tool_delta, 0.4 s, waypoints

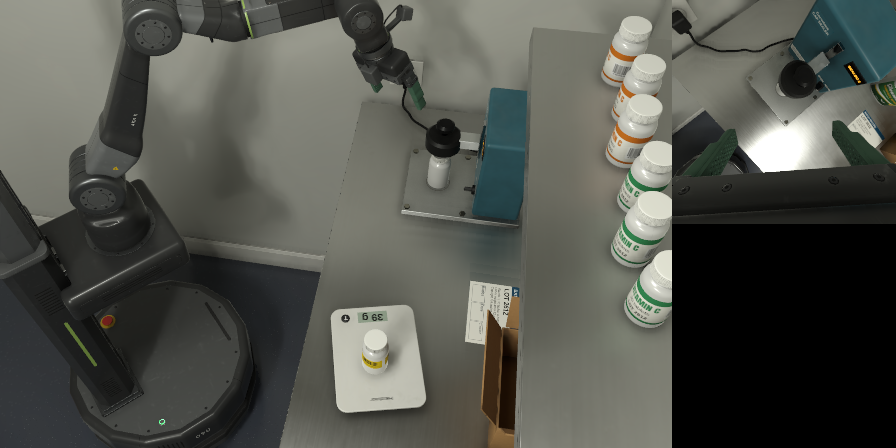R 97 970 1048, 35 93 4, 68 -23 -69, 110. Camera 1278, -2 80 60, 100 3 0

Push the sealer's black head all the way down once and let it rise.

done
